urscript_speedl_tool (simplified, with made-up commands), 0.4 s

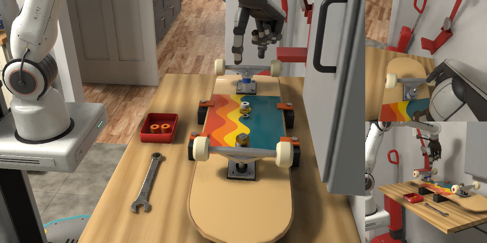R 175 392 1053, -10 99 -13, 68 16 71, 62, tips 21 11 177, 21 127 178, 9 62 106, -14 57 94, -30 55 85. Base. Camera 573, -2 50 87, 100 4 0

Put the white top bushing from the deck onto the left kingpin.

speedl(in_tool([-0.037, -0.057, 0.032, -0.12, 0.11, 0.96]), a=5)
rq_move(181)
set_thumb([0.000, 0.029, -0.028])
set_index([0.000, -0.035, -0.015])
set_middle([0.000, 0.000, 0.000])
set_ring([0.000, 0.000, 0.000])
set_little([0.000, 0.000, 0.000])
set_base([0.000, 0.000, 0.000])
